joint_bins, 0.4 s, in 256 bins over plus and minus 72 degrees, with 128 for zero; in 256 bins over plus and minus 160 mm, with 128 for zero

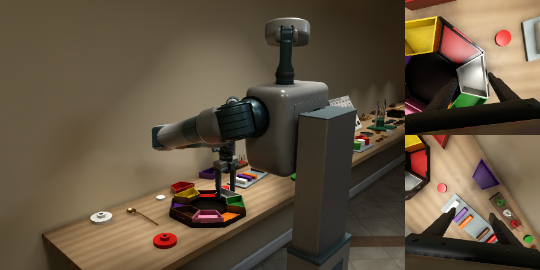R joints 56 51 -52 98 -110 103 -6, 607 -379 168, 0 0 -100, 69 -72 0, 94. L joints 73 -2 -103 97 71 -80 -78, 439 -137 48, -1 0 -100, 0 -100 0, 88. Torso joints 858. Base. Camera -639 1086 764, 69 -68 -26, -71 -71 -1

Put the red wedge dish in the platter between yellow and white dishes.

127 105 129 122 116 134 211 188 135 142 134 147 133 121 142 196 128 128 128 128
